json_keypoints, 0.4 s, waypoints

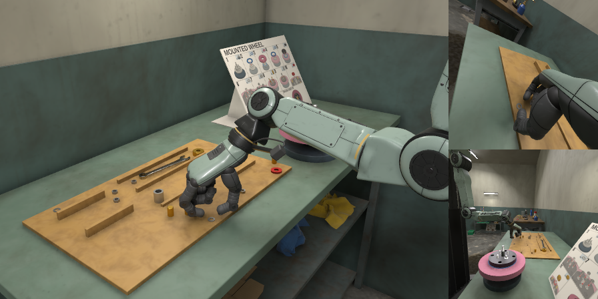R 492 176 18, 1 3 -100, 36 93 3, 13, tips 22 34 129, 23 79 131, 8 52 89, -13 49 79. Base. Camera -116 556 493, 75 -52 -41, -57 -82 0
{"arm": {"points": [490.8, 172.4, 137.9, 485.6, 160.3, 17.5, 497.5, 190.9, 18.4], "thumb": [22.1, 33.7, 128.9], "index": [23.3, 79.1, 130.7], "middle": [8.3, 52.1, 88.9], "ring": [-13.4, 48.5, 79.4]}, "base": [0.0, 0.0, 0.000]}

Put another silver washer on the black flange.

{"arm": {"points": [489.0, 173.3, 126.2, 483.6, 161.5, 5.7, 495.5, 192.2, 6.7], "thumb": [22.2, 33.4, 128.9], "middle": [8.3, 52.1, 88.6], "ring": [-13.4, 48.3, 79.1]}}
